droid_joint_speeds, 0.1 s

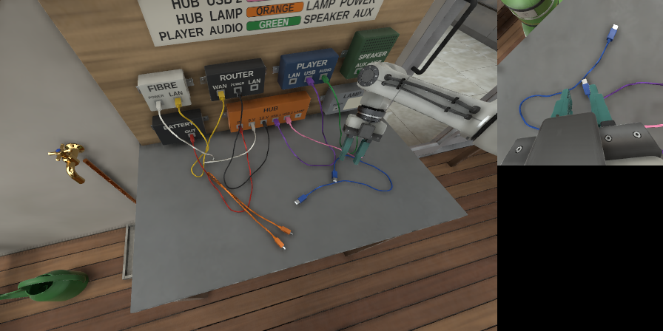R joints 59 73 -95 76 99 -100 -127, 780 -209 99, -42 29 -86, 57 82 0, 32. Torso joints 495. Base. Head -14 57. Camera 510 178 603, 53 -13 -84, -24 -97 0

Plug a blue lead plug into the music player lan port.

[-0.27, -0.10, -0.06, -0.27, -0.14, -0.08, -0.55, 0.66, -0.001, 0.000, 0.000, 0.00, 0.00, 0.00]
